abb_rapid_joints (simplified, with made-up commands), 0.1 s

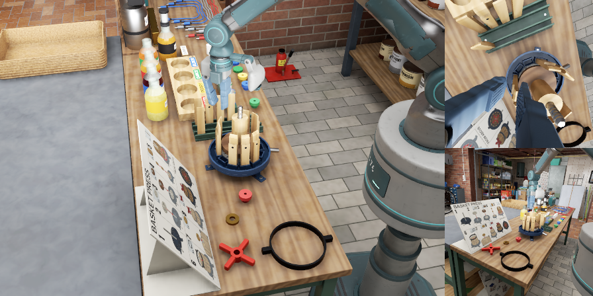R joints 23 44 87 1 51 -82, 595 -241 211, -2 2 -100, -85 53 3, 22. Torso joints 284. Camera 700 940 1034, -7 -76 -65, -100 9 -1
MoveAbsJ [23.4,43.6,87.3,0.7,50.6,-82.1], v10, fine, tool0;
g_MoveTo 21.6;
Set_torso [284.5];

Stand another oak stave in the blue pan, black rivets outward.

MoveAbsJ [28.6,44.0,85.2,1.0,51.8,-72.9], v400, fine, tool0;
